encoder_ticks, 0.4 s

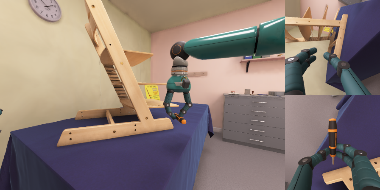R joints 99 59 -67 76 91 -91 -43, 599 -235 169, 1 2 -100, 13 99 2, 11, tips 0 -13 145, 12 16 147, -12 14 147. L joints 1 60 -10 143 163 25 -98, 438 208 181, 89 -43 -11, -23 -23 -94, 18, tips 0 -15 144, 12 -47 147, -12 -51 147. Torso joints 419. Base. Head -11 4. Camera 191 -18 278, 98 -20 -8, -20 -98 0
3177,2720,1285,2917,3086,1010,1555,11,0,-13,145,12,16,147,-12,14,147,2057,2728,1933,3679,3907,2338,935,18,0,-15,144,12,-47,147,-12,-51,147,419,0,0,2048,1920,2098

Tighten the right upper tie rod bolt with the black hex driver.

3129,2771,1363,2983,3149,1100,1665,0,0,19,125,12,-12,133,-12,-13,133,2057,2727,1933,3679,3907,2338,935,17,0,-15,144,12,-47,146,-12,-52,146,419,0,0,2048,1919,2098
